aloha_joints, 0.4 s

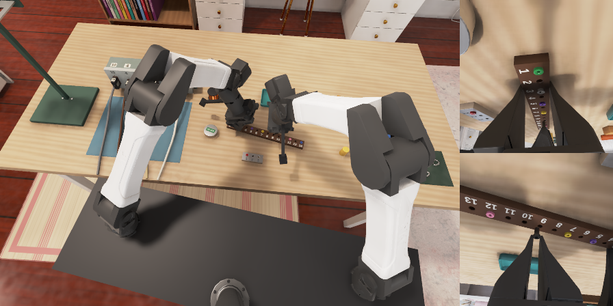R joints 35 40 94 20 103 23, 465 -46 39, 48 6 -87, -15 99 -2, 8. L joints 22 49 82 40 62 -72, 478 84 15, -5 -49 -87, 99 -10 1, 29. Camera 15 14 726, 44 10 -89, 22 -97 0
[0.384, 0.852, 1.436, 0.692, 1.078, -1.253, 0.39, 0.608, 0.697, 1.642, 0.349, 1.801, 0.396, 0.10]

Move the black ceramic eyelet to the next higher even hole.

[0.384, 0.852, 1.436, 0.692, 1.078, -1.253, 0.25, 0.579, 0.659, 1.713, 0.306, 1.785, 0.398, 0.04]
